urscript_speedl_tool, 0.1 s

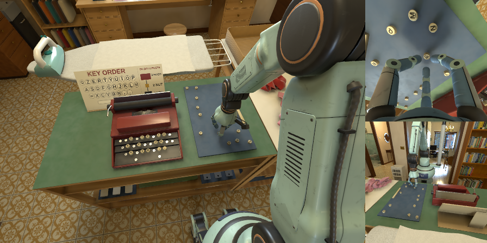R 175 646 393, 0 100 0, -96 0 -27, 24, tips 0 -20 146, 18 10 147, -17 10 146. Base. Head -8 56. Camera 1515, 0 83 56, 100 0 0

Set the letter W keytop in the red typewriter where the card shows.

speedl(in_tool([0.008, 0.010, 0.052, 0.00, 0.00, 0.00]), a=5)
rq_move(212)
set_thumb([0.000, 0.000, 0.000])
set_index([0.000, 0.000, 0.000])
set_middle([0.000, 0.000, 0.000])
set_base([0.000, 0.000, 0.00])
set_head([0.00, 0.00])
